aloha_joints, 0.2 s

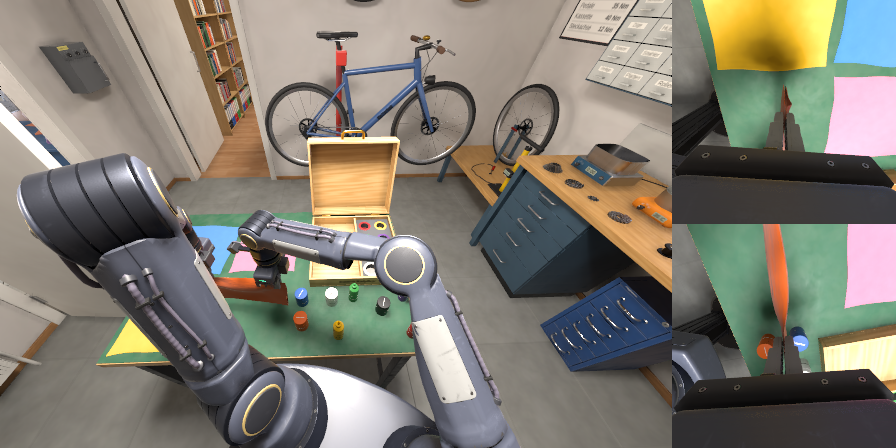R joints -45 78 45 57 -52 82 -18, 306 306 1021, -1 1 -100, 97 26 -1, 3. L joints -11 12 -72 110 1 49 46, 253 506 1022, 0 1 -100, 97 26 0, 3. Torso joints 586. Base. Head 20 45. Camera 49 31 1602, 66 24 -71, 34 -94 0
[-0.200, 0.215, -1.250, 1.920, 0.019, 0.847, 0.811, 0.03, -0.786, 1.356, 0.791, 0.990, -0.902, 1.438, -0.307, 0.03, 0.586, 0.000, 0.000, 0.000, 0.351, 0.784]

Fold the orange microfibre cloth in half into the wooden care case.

[-0.164, 0.270, -1.174, 1.845, 0.055, 0.896, 0.744, 0.05, -0.783, 1.355, 0.782, 0.943, -0.874, 1.471, -0.261, 0.05, 0.586, 0.000, 0.000, 0.000, 0.350, 0.784]
